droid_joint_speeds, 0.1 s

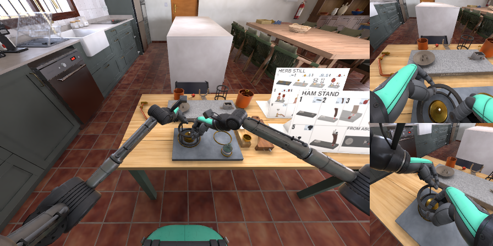R joints 52 45 -60 105 61 -48 46, 506 -40 840, -19 49 -85, 96 26 -6, 0, tips 17 35 124, 18 54 125, 6 45 63, -10 43 56, -22 42 51. L joints 39 16 -39 92 20 -61 69, 600 -6 842, 10 -58 -81, -97 -25 5, 0, tips 15 -38 124, 16 -57 125, 7 -45 63, -10 -43 56, -22 -42 51. Torso joints 239. Base. Head 0 38. Camera 143 0 1292, 70 0 -71, 0 -100 0

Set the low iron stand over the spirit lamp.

[-0.02, 0.00, -0.01, -0.02, 0.00, 0.03, -0.03, 1.00, 0.000, 0.000, 0.000, 0.000, 0.000, 0.000, 0.000, 0.000, 0.000, 0.000, 0.000, 0.000, 0.000, 0.000, 0.000, -0.01, -0.01, -0.01, -0.03, -0.01, 0.03, 0.00, 1.00, 0.000, 0.000, 0.000, 0.000, 0.000, 0.000, 0.000, 0.000, 0.000, 0.000, 0.000, 0.000, 0.000, 0.000, 0.000, 0.000, 0.000, 0.000, 0.00, 0.00, 0.00]
